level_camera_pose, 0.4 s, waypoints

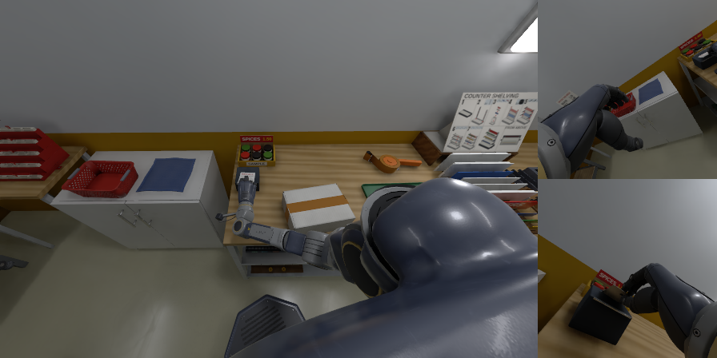R -109 669 523, 0 54 84, 0 -84 54, 0, tips 15 43 124, 23 55 125, 6 54 125, -10 41 57, -21 40 51. L -499 384 43, -6 93 37, 15 37 -92, 78, tips 15 0 124, 21 -93 125, 4 -93 125, -13 -94 122, -27 -92 108. Base. Head -29 51. Camera 781, 0 77 63, 100 0 0
R473667381500554584500416554000t500500500i500500500m500500500r500500500l500500500 L375596261494593537515537408078t500500500i500500500m500500500r500500500l500500500 B500500500 E500500

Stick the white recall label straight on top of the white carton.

R473654377500554584500416554000t501510496i499496499m500494497r500502499l500501499 L375596261494593535515536408078m500500499l499497498
